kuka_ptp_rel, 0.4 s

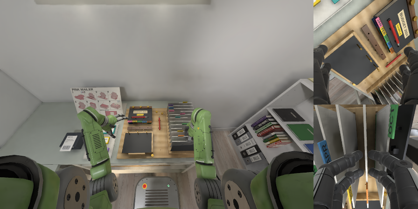R joints 6 -38 69 79 126 141 -60, 393 -227 167, 1 0 -100, -100 0 -1, 8, tips 18 -12 146, 18 12 146, -18 12 147, -18 -12 146. L joints 20 -29 57 92 147 137 -100, 449 253 221, 30 -21 -93, 75 -54 37, 126, tips 18 74 147, 18 -74 147, -18 -74 147, -18 74 147. Torso joints 821. Base. Camera 107 0 862, 63 -1 -77, -1 -100 0

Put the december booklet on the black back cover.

R: PTP_REL {A1 -0.02, A2 -0.04, A3 -0.05, A4 0.06, A5 0.05, A6 -0.06, A7 0.07}
R: GRIP(0.3)
R: SET_thumb({thumb_x 0.0, thumb_y 7.2, thumb_z 0.0})
R: SET_index({index_x 0.0, index_y -6.2, index_z -0.1})
R: SET_middle({middle_x 0.0, middle_y -7.5, middle_z -0.5})
R: SET_ring({ring_x 0.0, ring_y 6.7, ring_z -0.6})
